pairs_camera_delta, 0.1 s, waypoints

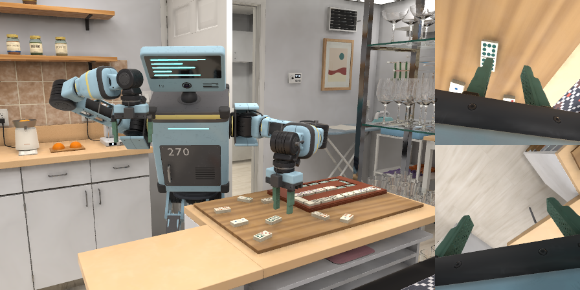R -298 -22 1252, 1 98 18, 100 0 -2, 110. L 206 197 1116, 1 98 19, 63 14 -76, 43. Base. Camera 470, -1 -98 -18

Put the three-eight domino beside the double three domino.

R: position x=+0 y=+0 z=+0 | L: position x=-60 y=+25 z=-77 rotation rx=-0.6 ry=-1.5 rz=-0.2 | base forward=+1 left=+0 turn_left=+0.0
